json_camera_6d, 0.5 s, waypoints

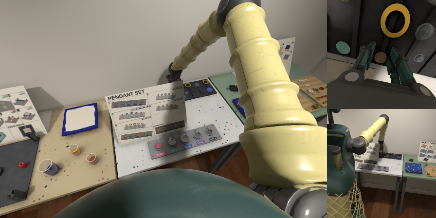R 74 -95 1085, 1 63 77, 96 -23 18, 41. Base. Head -16 51. Camera 1637, 0 -63 -78
{"arm": {"position": [0.074, -0.095, 1.085], "rotation": [-0.291, -0.740, 0.607, 0.957, -0.229, 0.179], "gripper": 0.041}, "base": [0.000, 0.000, 0.000], "head": [-0.282, 0.892]}

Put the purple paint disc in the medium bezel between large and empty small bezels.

{"arm": {"position": [0.072, -0.098, 1.091], "rotation": [-0.291, -0.740, 0.607, 0.957, -0.230, 0.179], "gripper": 0.041}, "base": [0.000, 0.000, 0.000], "head": [-0.282, 0.891]}
